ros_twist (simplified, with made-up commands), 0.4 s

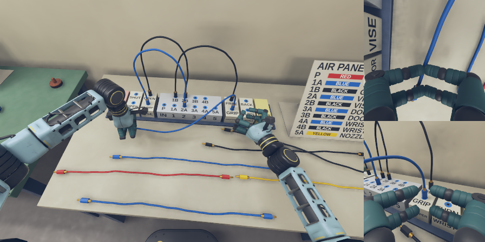R 551 -234 111, 94 35 -6, 35 -94 -1, 15, tips 19 -16 109, 19 16 109, -19 15 109, -19 -15 109. L 510 201 42, 4 -5 -100, -99 -12 -3, 0, tips 19 6 109, 19 -7 108, -19 -4 106, -19 5 107. Base. Head 0 54. Camera 126 0 644, 58 0 -81, 0 -100 0

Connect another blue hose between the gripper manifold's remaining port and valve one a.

right_twist: {linear: {x: 0.000, y: -0.001, z: 0.000}, angular: {x: 0.00, y: 0.00, z: 0.00}}
right_gripper: {position: 0.015}
right_thumb: {thumb_x: 0.000, thumb_y: 0.000, thumb_z: 0.000}
right_index: {index_x: 0.000, index_y: 0.000, index_z: 0.000}
right_middle: {middle_x: 0.000, middle_y: 0.000, middle_z: 0.000}
right_ring: {ring_x: 0.000, ring_y: 0.000, ring_z: 0.000}
left_twist: {linear: {x: 0.000, y: 0.001, z: -0.080}, angular: {x: 0.04, y: 0.03, z: -0.02}}
left_gripper: {position: 0.000}
left_thumb: {thumb_x: 0.000, thumb_y: 0.000, thumb_z: 0.000}
left_index: {index_x: 0.000, index_y: 0.000, index_z: 0.000}
left_middle: {middle_x: 0.000, middle_y: 0.000, middle_z: 0.000}
left_ring: {ring_x: 0.000, ring_y: 0.000, ring_z: 0.000}
cmd_vel: {linear: {x: 0.000, y: 0.000}, angular: {z: 0.000}}
head: {pan: 0.00, tilt: 0.00}
